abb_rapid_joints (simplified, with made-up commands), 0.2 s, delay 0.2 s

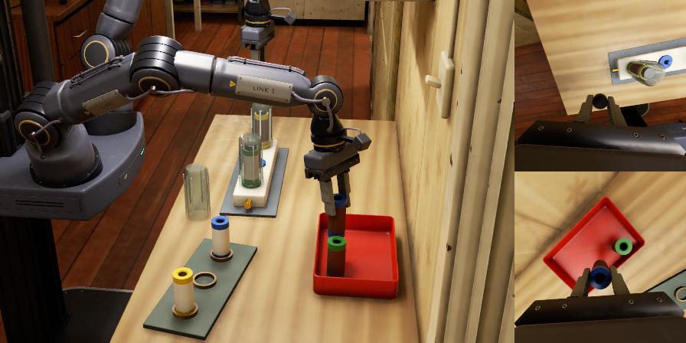R joints 10 58 16 45 -42 72 -135, 686 -304 128, 15 -12 -98, -61 -79 0, 35. L joints -9 20 -8 95 -19 67 -5, 458 246 212, 0 0 -100, -26 -97 0, 26. Torso joints 482. Base. Camera 700 -1549 839, -12 88 -46, 99 13 -1
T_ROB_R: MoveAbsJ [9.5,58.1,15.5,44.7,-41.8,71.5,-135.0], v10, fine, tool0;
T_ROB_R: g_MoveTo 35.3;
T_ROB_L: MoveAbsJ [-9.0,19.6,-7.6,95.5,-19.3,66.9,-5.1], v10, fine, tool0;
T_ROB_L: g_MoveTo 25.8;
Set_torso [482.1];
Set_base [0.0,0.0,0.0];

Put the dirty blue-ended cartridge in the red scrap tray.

T_ROB_R: MoveAbsJ [9.8,58.8,15.3,45.4,-42.0,70.1,-134.5], v30, fine, tool0;
T_ROB_R: g_MoveTo 0.0;
T_ROB_L: g_MoveTo 0.0;
Set_base [0.1,0.0,0.0];
